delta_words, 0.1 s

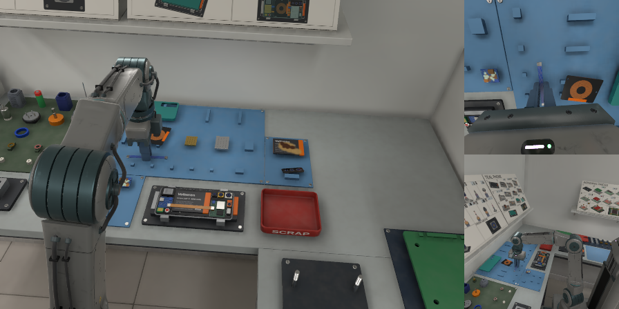R -192 653 710, 0 100 0, 1 0 100, 7. Base. Camera 666, 2 67 74, 100 -3 0

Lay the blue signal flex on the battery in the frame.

R up 17 near 1 close 1 B500500500
